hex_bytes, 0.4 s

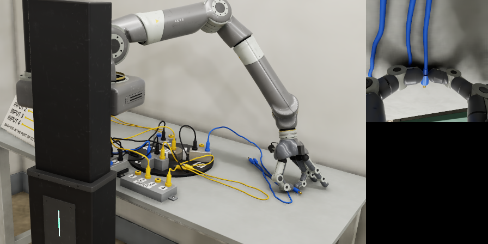R 414 631 1336, 17 95 -26, 89 -4 46, 6, tips 0 -18 157, 30 123 158, 0 11 160, -30 111 168. Base. Camera 636, 2 30 96, 100 -6 0

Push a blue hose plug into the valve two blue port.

7B880260B7FB84C80FFFF8008008008007D78218007F48058007A0831800800800
